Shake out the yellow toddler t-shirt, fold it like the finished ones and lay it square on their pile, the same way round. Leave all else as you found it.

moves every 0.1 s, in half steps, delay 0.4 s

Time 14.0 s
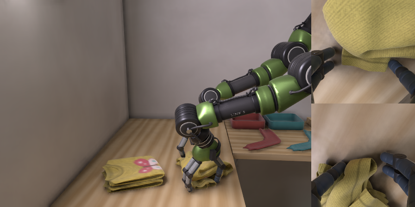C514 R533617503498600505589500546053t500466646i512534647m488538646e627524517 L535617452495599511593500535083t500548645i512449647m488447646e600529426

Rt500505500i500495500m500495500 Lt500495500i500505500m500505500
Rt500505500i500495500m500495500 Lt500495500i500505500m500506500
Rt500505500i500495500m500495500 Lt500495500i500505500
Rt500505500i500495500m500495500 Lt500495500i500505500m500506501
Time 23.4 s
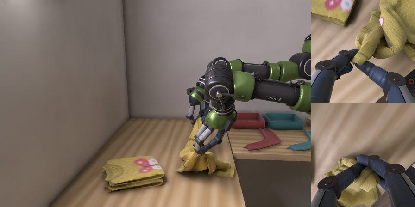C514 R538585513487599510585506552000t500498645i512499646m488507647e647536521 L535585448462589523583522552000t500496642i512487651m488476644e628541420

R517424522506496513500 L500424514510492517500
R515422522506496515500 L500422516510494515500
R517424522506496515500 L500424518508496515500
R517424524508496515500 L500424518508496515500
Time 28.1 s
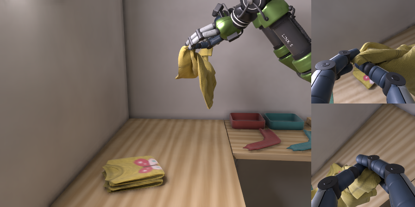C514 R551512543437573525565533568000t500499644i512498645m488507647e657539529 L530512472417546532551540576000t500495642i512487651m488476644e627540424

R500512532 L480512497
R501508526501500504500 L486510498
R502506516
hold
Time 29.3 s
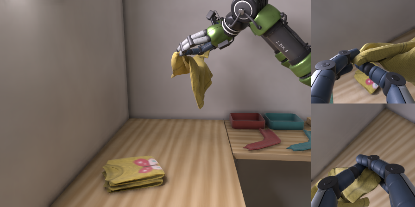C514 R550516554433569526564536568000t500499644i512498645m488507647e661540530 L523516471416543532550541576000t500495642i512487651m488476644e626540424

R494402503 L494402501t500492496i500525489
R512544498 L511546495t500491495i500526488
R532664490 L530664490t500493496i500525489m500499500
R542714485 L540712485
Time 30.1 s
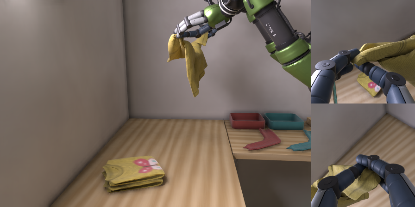C514 R549508554433570526564535569000t500499644i512498645m488507647e650536534 L522508472416544532551540576000t500495642i512487651m488477644e615536426

R466292512 L466292512t500491496i500526489m500499501
R481354508 L481354506t500489494i500528487m500499501
R506484499 L506486497t500486491i500531485m500503499
R530616490 L529618492t500492495i500526488m500499500
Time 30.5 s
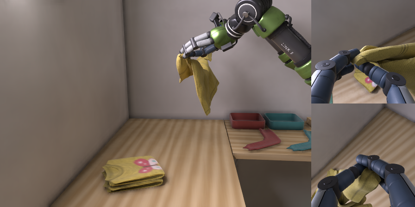C514 R552514553432569526563536569000t500499644i512498645m488507647e664541530 L525514471416543532550541576000t500495642i512487651m488480643e628541423

R542710485 L542710485t500493496i500525489m500497501
R538692487 L538690487
R523614495 L521612491t500490494i500527487m500499500
R496470503 L496470501t500487492i500530486m500504499
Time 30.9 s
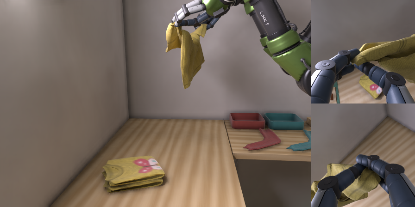C514 R547496555433569526564535568000t500499644i512498645m488507647e643533537 L520496472416544532550541576000t500495642i512486651m488480644e608533428

R472344510 L473346508t500492496i500526489m500500499
R464280511 L466282512t500491495i500527488
R477324509 L477324507t500488493i500529487m500501500
R496426503 L494426501t500490495i500527488m500500501
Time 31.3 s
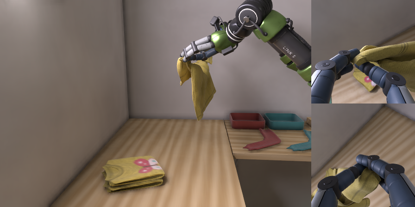C514 R553520553433569526563536569000t500499644i512498645m488507647e665541529 L526520470416543532550541576000t500495642i512487651m488478644e630541423

R515572496 L513570496t500493496i500525489m500498501
R525684491 L523682493
R525692491 L523690491t500492495i500526488m500499500
R519630496 L517632494t500489493i500528487m500503499
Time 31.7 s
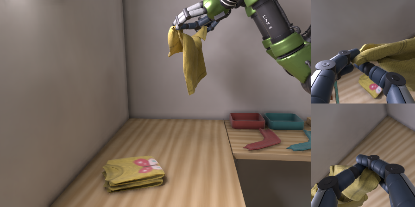C514 R547495555433569526563536569000t500499644i512498645m488507647e645534536 L520495472416543532550541576000t500495642i512487651m488478644e610534428

Lt500486491i500531485m500506498
L500524500t500490494i500527487m500502499
Lt500493496i500525489m500497501
hold
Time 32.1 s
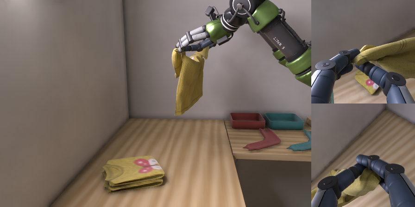C514 R550518553433569526563536569000t500499644i512498645m488507647e662541530 L523518471416543532550541576000t500495642i512487651m488477645e627540423

hold
hold
hold
hold
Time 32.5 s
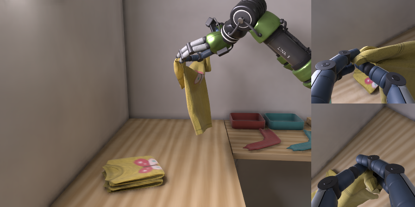C514 R550522554433569526564536568000t500499644i512498645m488507647e664541529 L523521471416543532550541576000t500496642i512487651m488478645e629541423

hold
hold
hold
hold
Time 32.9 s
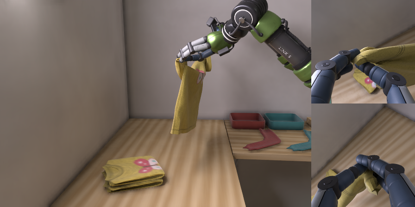C514 R550521554433569526564536568000t500499644i512498645m488507647e664541529 L523521471416543532550541576000t500496642i512487651m488477645e629541423

hold
hold
R502500498
hold
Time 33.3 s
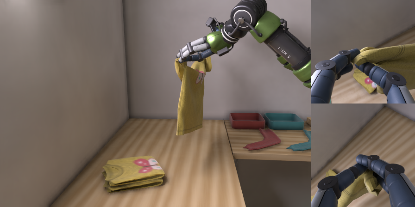C514 R550521554433569526564536568000t500499644i512498645m488507647e664541529 L523521471416543532550541576000t500496642i512487651m488477645e629541423

hold
hold
hold
hold
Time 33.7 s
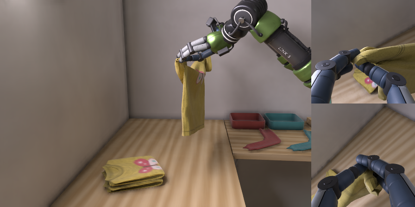C514 R550521554433569526564536568000t500499644i512498645m488507647e664541529 L523521471416543532550541576000t500496642i512487651m488477645e629541423

hold
hold
hold
hold
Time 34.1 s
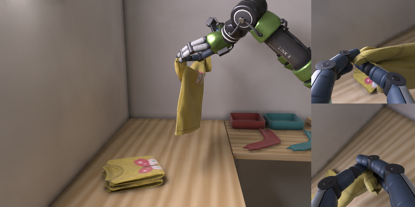C514 R550521554433569526564536568000t500499644i512498645m488507647e665541529 L523521471416543532550541576000t500496642i512487651m488477645e629541423

hold
hold
hold
hold
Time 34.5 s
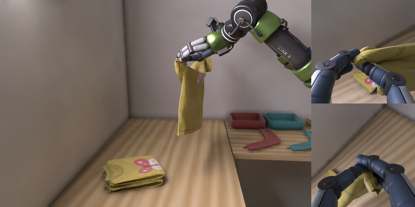C514 R550521554433569526564536568000t500499644i512498645m488507647e665541529 L523521471416543532550541576000t500496642i512487651m488477645e629541423

hold
hold
hold
hold
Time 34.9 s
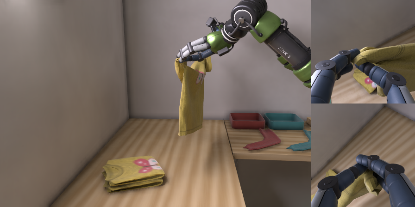C514 R550521554433569526564536568000t500499644i512498645m488507647e665541529 L523521471416543532550541576000t500496642i512487651m488477645e629541423

hold
R502504500e498506500 L502504498e500506500
R502518500e498520500 L502518498e500520500
R502536500e500536500 L502538498e502538500
R502554498e504550499 L502556500e504550499
R502564498e506556499 L502564500e506556499
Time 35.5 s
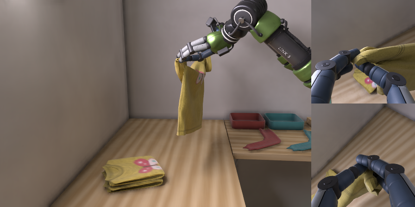C514 R550521554433569526564536568000t500499644i512498645m488507647e665541529 L523521471416543532550541576000t500496642i512487651m488477645e629541423

R502562498e504556499 L502560500e504558501
R502558500e502556500 L502558500e502556500
R502552500e498556500 L502552500e500556500
R502550500e496556501 L502550498e498556502
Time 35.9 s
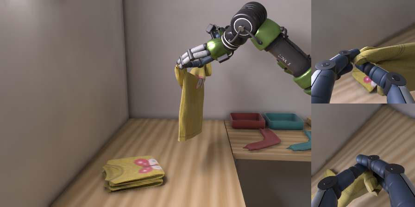C514 R550528554433569526564536568000t500499644i512498645m488507647e665545529 L523528471416543532550541576000t500496642i512487651m488477645e630545423

R502540500e490554503 L502540498e492554503
hold
hold
hold
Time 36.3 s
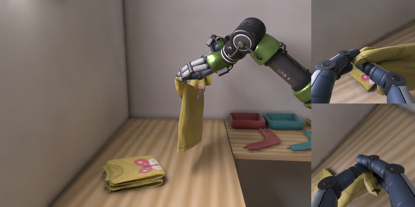C514 R550538554433569526564536568000t500499644i512498645m488507647e665556529 L523538471416543532550541576000t500496642i512487651m488477645e630556423

hold
hold
R494500517502498500500 L500500514502498500500
R483500538504496503500 L498500530502498498500
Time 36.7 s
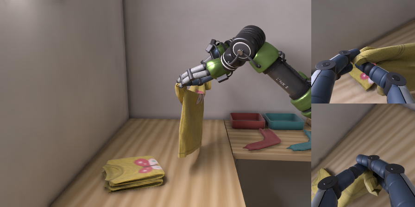C514 R550541554433569526564536568000t500499644i512498645m488507647e664561529 L523541471416543532550541576000t500496642i512487651m488477645e629561423

R467500566508494503500 L491500553504496497500
R454500589509492505500 L483498570506494497500
R443500597509492505500 L475498579506494497500
R436500598511490506500 L467498578508494497500
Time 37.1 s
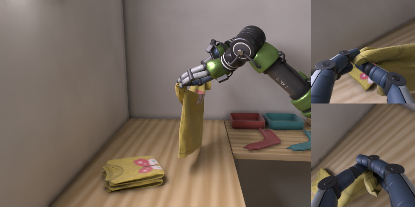C514 R550541555433569526563535569000t500499644i512498645m488507647e664561530 L523541472416543532550540577000t500496642i512487651m488477645e629561423

R431498592511490506500 L460498571509494495500
R426498583511490506500 L455498565509494495500t500491495i500526488m500501499
R422498570511490506500 L446496557509494495500t500488493i500528487m500504499
R415498559511490506500 L439498548507494495500t500491496i500526489m500501500
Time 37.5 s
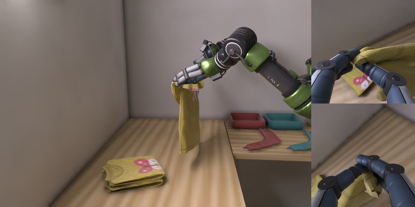C514 R542542568430566527560534573000t500499644i512498645m488507647e658559535 L520541482416544531548537579000t500496642i512487651m488477645e626560426

R407500550511490506500 L426500541509494495500t500491495
R396502541511490506500 L413502533509494493500t500489494i500528487m500501500
R383506531511492508500 L393504528509494493500t500486491i500531485m500504499
R372508525511492508500 L378508524509492493500t500483489i500533483m500507498
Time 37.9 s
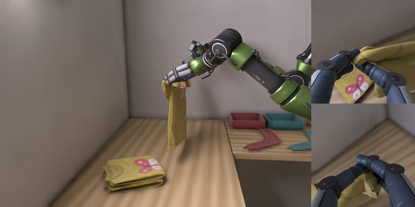C514 R528542582426562526554530579000t500499644i512498645m488507647e646552544 L511541494416545530546532583000t500495642i512487651m488479644e617556433

R370514521511492508500 L370514521509492493500t500481487i500535482m500508498
R377518518511492506500 L372518519509492493500t500479485i500537480m500508497
R397524513511492506500 L391522516509492493500
R424526508511492506500 L418526509509492493500
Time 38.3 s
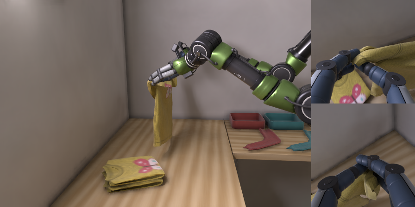C514 R512542588423559526549528582000t500499644i512498645m488507647e637546549 L497542498416547529545527585000t500495642i512487651m488480644e609552436

R457536502 L453536504507494495500
R486548498 L484546500
R505562495 L504560499
R517572496502500500500 L515572496t500484489i500533483m500499500
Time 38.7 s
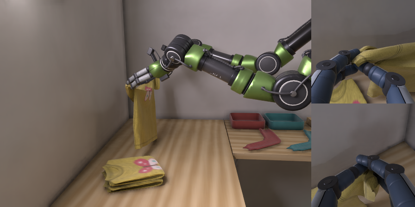C514 R493546591421555526545524586000t500499644i512498645m488507647e624534553 L478545502417549528542521588000t500495642i512487651m488486642e595542440

R523576495 L523576495500500498500t500489494i500528487m500494502
R529574494503500496500 L529574494t500493496i500525489m500491502
R538570491503502494500 L540572491501500496500
R548568488503502492500 L548568490501498496500t500493496
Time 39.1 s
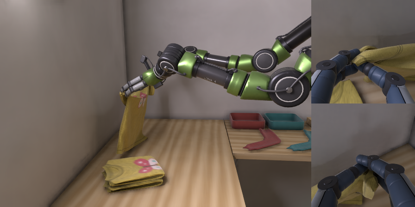C514 R490554591419553526543523587000t500500644i512498645m488507647e620531554 L474553502417550527540518590000t500495642i512487651m488486642e592540440

R560566488503502492500 L558568488501498496500m500498501
R569566485503502492500 L568566487501498496500
R575566486503502492500 L575566486501500494500
R579564484503502492500 L579564484501500494500
